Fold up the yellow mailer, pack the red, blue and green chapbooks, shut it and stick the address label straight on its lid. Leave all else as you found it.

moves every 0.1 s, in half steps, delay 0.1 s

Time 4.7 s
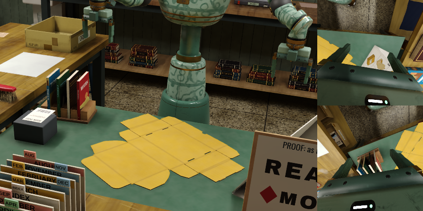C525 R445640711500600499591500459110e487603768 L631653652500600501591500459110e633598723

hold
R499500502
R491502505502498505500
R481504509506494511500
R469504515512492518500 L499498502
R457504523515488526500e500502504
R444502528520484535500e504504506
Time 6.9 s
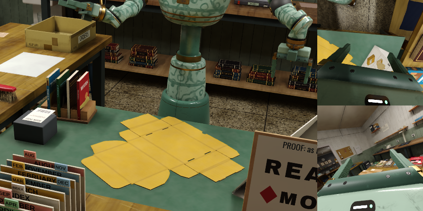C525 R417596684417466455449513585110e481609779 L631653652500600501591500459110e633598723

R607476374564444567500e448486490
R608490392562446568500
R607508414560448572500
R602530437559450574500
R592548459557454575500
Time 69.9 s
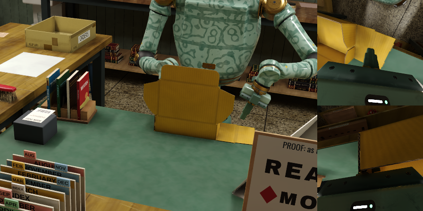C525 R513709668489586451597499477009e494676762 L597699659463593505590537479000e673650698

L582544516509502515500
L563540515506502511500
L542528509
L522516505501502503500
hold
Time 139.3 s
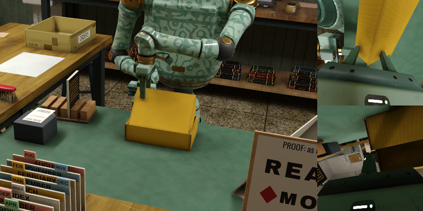C525 R486691660475519405597499475000e461677774 L497675651501600504476504403060e567628661

R500518500
hold
hold
R498490499
R498480499
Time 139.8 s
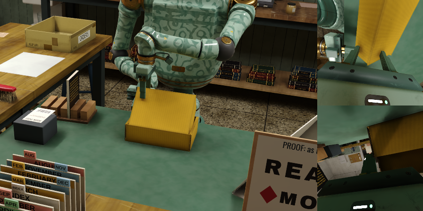C525 R486693660475519405597499475000e462677774 L497675651501600504476504403060e567628661

R503480497
R508488497
R508498497
R504506500
R502512501
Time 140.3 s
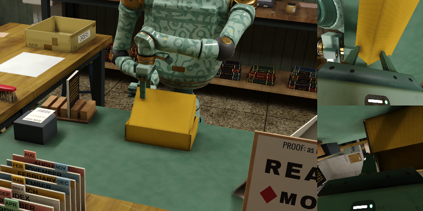C525 R487690659475519405597499475000e462678773 L497675651501600504476504403060e567628661

R502516501
R500514500
R500516500
hold
hold
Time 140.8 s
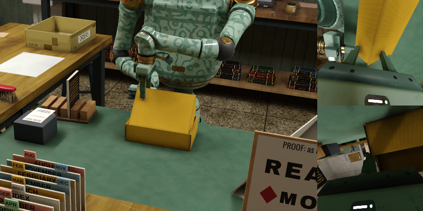C525 R487692659475517405597499475000e463678773 L497675651501600504476504403060e567628661

L499512497493500501497
L500524496485500504500
L501532498481500505500
L501532498478500506500
L502530501476500505500
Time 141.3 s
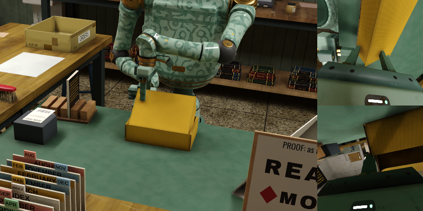C525 R487692659475517405597498475000e463678773 L497679652498600493475492403057e569631662

L503530503476500505497
L502528505475500507496
L502526505478500506500
L503516503488500503500
hold
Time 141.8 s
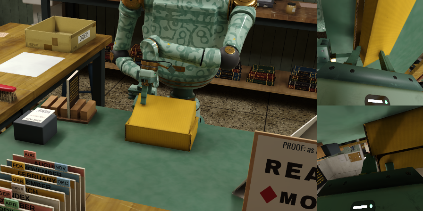C525 R487692659475517405597498475000e463678773 L498686653493596471476471407054e573637663

hold
hold
L502512501493500501503
L501520503484500502505
L502522505483500504500
L503518508488500501508
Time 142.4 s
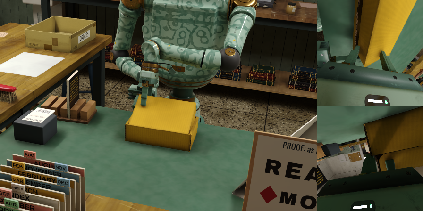C525 R487692659475517405597498475000e463678773 L498688654491594466477465409059e574639664

L502510510503500499500
L503506508515500496500
L500502504514500497500
hold
hold
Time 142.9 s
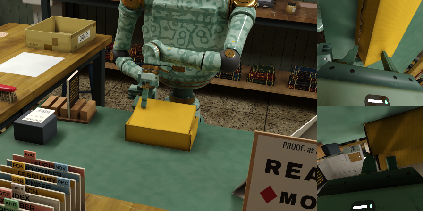C525 R487692659475517405597498475000e463678773 L498690656492594467477466409067e575641664

L503510503511500496508
L503520508520500494515
L504522511525500493500
L502522510525500493500
L503522508521500496500
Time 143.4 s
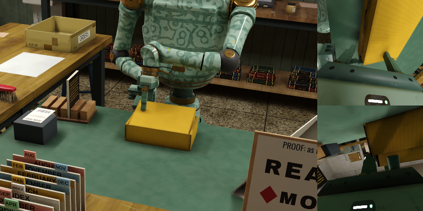C525 R487692659475517405597498475000e463678773 L499693657495597478476477406083e574641665

L502524505514500497500
L501522503510500498500
R499512502 L499518502508500497500
R496496509e488498503 L500512500
R488474517
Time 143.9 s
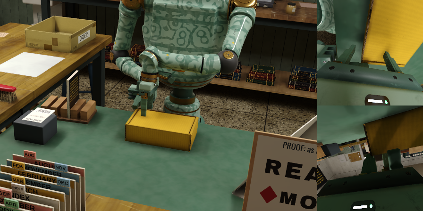C525 R487692659475517405597498475000e463678773 L499697658497599490475490404083e573642666

R469448521505498502500
R451430518505494509500 L500508500
R436432507507488518500 L501488498
R427440497511482529500e392454488 L504466495507500499500
R427446492513480536500e381440478 L519446491511500500500
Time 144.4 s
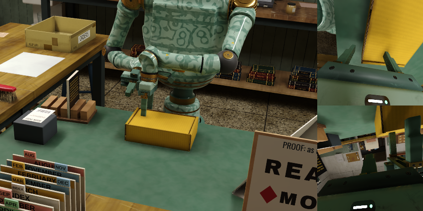C525 R478679664479521405598506479000e450673777 L499696658498600490475490404082e573642666

R430452491512478538500e383428477 L541446487514500504500
R433456488512478538500e390416478 L563464482513500510500
R434456486513478536500 L579484480512500516500
R431450487513478536500 L586494479511500520500
R432444490513478536526 L586496479506500520500e612524514
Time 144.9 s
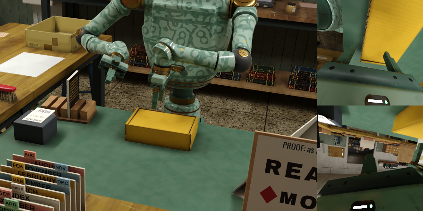C525 R459666661490526404592540502000e420653771 L511686654491600501476499403082e588639660

R440436493511482531500 L584496478505500519500e608522523
R447430496510484526540 L581498479505502518500
R451434496509486524527 L569500482504502515500
R451442496508486526511 L551500487503500512500
R438462497509482530500 L527500492
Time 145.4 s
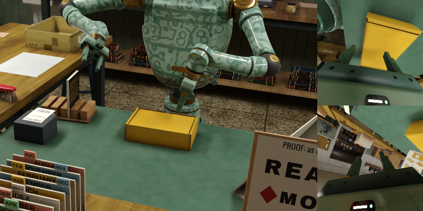C525 R443649659498535406575563522053e404621770 L533685649473596506475499403082e616643666

R423482497512480533500 L508500497501500503500
R409494498513478536500
R407502499514478537500
R415516500513478536500
R422536499512476538500
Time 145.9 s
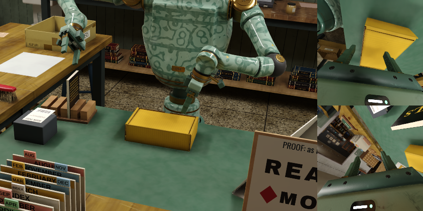C525 R422644658503545411547578541061e402601775 L536685648470595507475499403082e620644668

R430560496511478535500
R440580493511482529500
R456592492507490518500
R469598491
R482598492
